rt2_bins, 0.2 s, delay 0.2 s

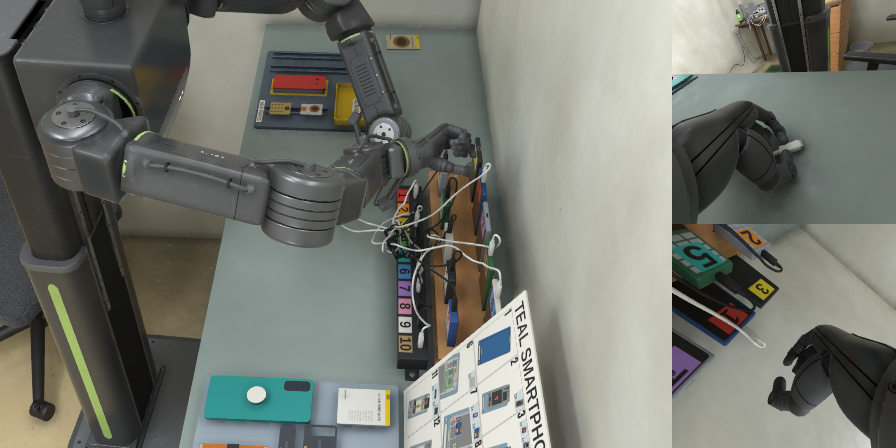R 622 52 233, 98 -12 -14, 12 99 0, 9, tips 14 24 90, 15 55 91, 5 36 63, -8 34 56, -18 33 50. L 345 184 3, -30 27 -91, 66 75 0, 1, tips 14 -29 90, 17 -48 92, 5 -38 53, -8 -35 48, -18 -34 43. Base. Camera 492 -991 1109, -7 70 -71, 99 11 0

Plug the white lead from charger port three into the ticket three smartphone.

0 128 128 128 128 128 128 228 128 128 128 128 128 128 128 128 128 128 128 128 128 128 128 113 138 134 128 128 129 255 128 128 128 128 128 128 128 128 128 128 127 127 128 128 128 128 128 128
